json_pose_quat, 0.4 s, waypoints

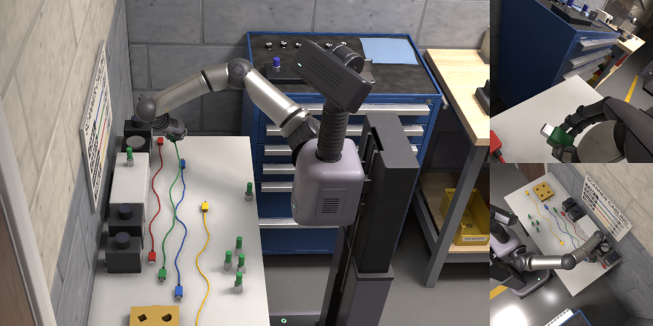R 468 -379 86, 13 -32 -94, -97 -21 -6, 15, tips 12 26 104, 20 53 105, 5 54 105, -8 34 49. Base. Camera 393 1214 1311, -8 -76 -64, -100 6 5
{"arm": {"position": [0.468, -0.379, 0.086], "rotation": [0.085, 0.764, -0.621, 0.153], "gripper": 0.015, "thumb": [0.012, 0.026, 0.104], "index": [0.020, 0.053, 0.105], "middle": [0.005, 0.054, 0.105], "ring": [-0.008, 0.034, 0.049]}, "base": [0.000, 0.000, 0.000]}

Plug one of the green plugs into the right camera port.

{"arm": {"position": [0.455, -0.428, 0.156], "rotation": [0.063, 0.856, -0.486, 0.164], "gripper": 0.000, "thumb": [0.015, 0.047, 0.096], "index": [0.018, 0.040, 0.101], "middle": [0.005, 0.044, 0.101], "ring": [-0.008, 0.035, 0.047]}}
